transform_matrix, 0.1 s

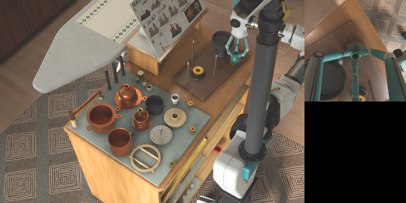R 370 -647 75, -1 0 -100, -40 92 1, 17, tips 0 -16 199, 14 7 199, -12 7 199. Base. Camera -146 678 1615, 37 -45 -81, -81 -58 -4
matrix: -0.916 -0.402 -0.006 0.370 -0.402 0.916 0.003 -0.647 0.004 0.005 -1.000 0.075; gripper: 0.017; thumb: 0.000 -0.016 0.199; index: 0.014 0.007 0.199; middle: -0.012 0.007 0.199
base: 0.000 0.000 0.000

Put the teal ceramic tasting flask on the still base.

matrix: -0.916 -0.402 -0.007 0.370 -0.402 0.916 0.003 -0.647 0.005 0.006 -1.000 0.074; gripper: 0.018; thumb: 0.000 -0.017 0.199; index: 0.015 0.008 0.199; middle: -0.013 0.008 0.199
